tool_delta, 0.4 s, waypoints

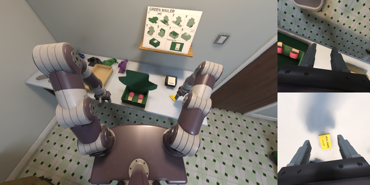R 389 763 445, 0 100 0, -90 0 -43, 72. L -251 651 333, 1 100 1, -100 1 1, 40. Base. Head 0 57. Camera 1645, 0 84 54, 100 0 0

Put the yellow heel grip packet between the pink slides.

R453498539 L499500500500500500500 B500500500 E501500
